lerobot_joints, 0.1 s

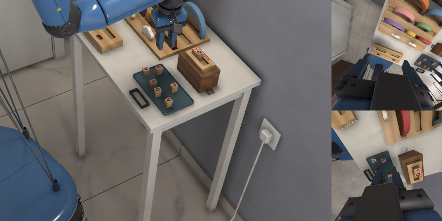R joints 18 8 93 0 -101 -85, 468 -343 129, 0 0 -100, 92 -40 0, 29. L joints -30 30 84 0 -114 30, 530 -41 255, 0 0 -100, 0 -100 0, 94. Torso joints 817. Base. Camera -508 -1109 1243, 53 39 -75, 68 -73 9
{"right_j1.pos": 18.3, "right_j2.pos": 8.3, "right_j3.pos": 92.8, "right_j4.pos": 0.1, "right_j5.pos": -100.9, "right_j6.pos": -84.9, "right_grip.pos": 31, "left_j1.pos": -29.7, "left_j2.pos": 29.9, "left_j3.pos": 83.7, "left_j4.pos": 0.0, "left_j5.pos": -113.6, "left_j6.pos": 29.7, "left_grip.pos": 100, "t1.pos": 817.3, "forward.pos": 0.0, "left.pos": 0.0, "turn_left.pos": 0.0}

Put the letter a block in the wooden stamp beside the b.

{"right_j1.pos": 15.1, "right_j2.pos": 3.2, "right_j3.pos": 96.4, "right_j4.pos": 0.1, "right_j5.pos": -99.6, "right_j6.pos": -78.2, "right_grip.pos": 31, "left_j1.pos": -29.7, "left_j2.pos": 29.9, "left_j3.pos": 83.6, "left_j4.pos": 0.0, "left_j5.pos": -113.6, "left_j6.pos": 29.7, "left_grip.pos": 100, "t1.pos": 817.2, "forward.pos": 0.1, "left.pos": 0.0, "turn_left.pos": 0.0}
